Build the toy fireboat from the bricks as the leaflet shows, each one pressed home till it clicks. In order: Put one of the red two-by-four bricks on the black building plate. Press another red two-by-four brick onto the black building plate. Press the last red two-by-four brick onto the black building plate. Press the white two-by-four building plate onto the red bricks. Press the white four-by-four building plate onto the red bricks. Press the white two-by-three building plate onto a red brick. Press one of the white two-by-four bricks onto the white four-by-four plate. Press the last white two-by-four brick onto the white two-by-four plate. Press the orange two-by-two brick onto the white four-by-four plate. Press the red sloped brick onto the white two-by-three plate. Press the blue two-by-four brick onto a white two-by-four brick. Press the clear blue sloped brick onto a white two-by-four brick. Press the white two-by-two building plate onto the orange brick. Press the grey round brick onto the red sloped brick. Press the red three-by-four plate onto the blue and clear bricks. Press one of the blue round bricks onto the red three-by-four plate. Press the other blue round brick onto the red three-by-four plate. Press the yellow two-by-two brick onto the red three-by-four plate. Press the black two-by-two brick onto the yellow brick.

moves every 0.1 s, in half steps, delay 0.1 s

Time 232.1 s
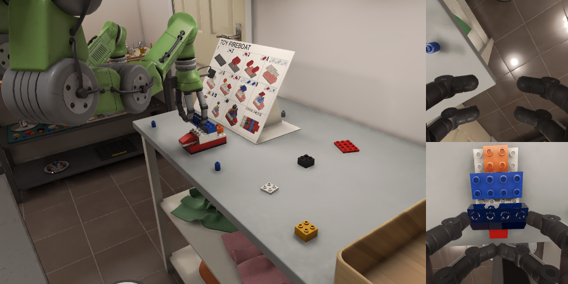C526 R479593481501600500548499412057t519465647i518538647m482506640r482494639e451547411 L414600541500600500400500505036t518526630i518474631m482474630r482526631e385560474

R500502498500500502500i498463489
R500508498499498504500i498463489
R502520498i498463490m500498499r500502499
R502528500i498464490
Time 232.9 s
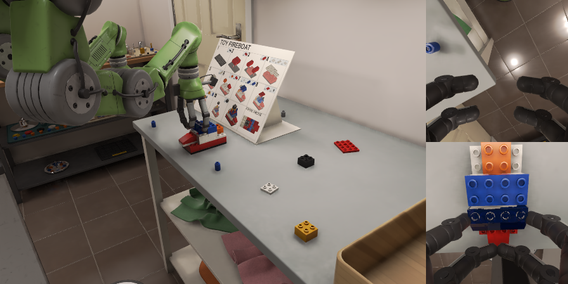C526 R480599482499600499549499413057t518465647i518538647m482507640r482493640e452549412 L414600541500600500400500505036t518526630i518474631m482474630r482526631e385560474

R500502498i498464490
R500502498i498464490
R500504498i498464490
R500504498i498464490
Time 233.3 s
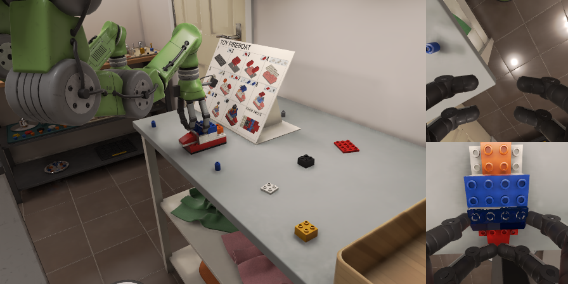C526 R480600482499600499549500413057t518465647i518538647m482507640r482493640e452550412 L414600541500600500400500505036t518526630i518474631m482474630r482526631e385560474

R500504498i498464490
Ri498464490
Ri498464490
Ri497464490
Ri497464490
R499508496i497464490
R499514496i497464490
R497518494i497464490
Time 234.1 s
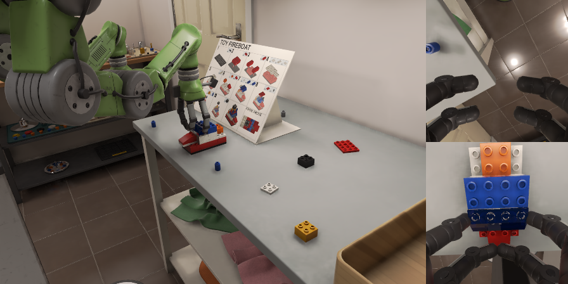C526 R480600482499600499549500413057t518465646i518538646m482507640r482493640e452550412 L414600541500600500400500505036t518526630i518474631m482474630r482526631e385560474

R497522494t501524494i497464490
R499526492i497463490
R499528492
R499530492
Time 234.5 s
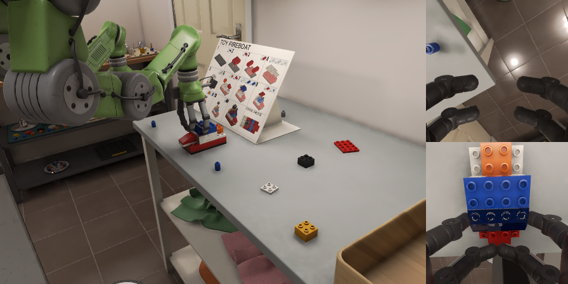C526 R480601482500600500549500413057t519465646i518538646m482507640r482493640e452551411 L414600541500600500400500505036t518526630i518474631m482474630r482526631e385560474

R498534490
hold
R499532492
R499532492
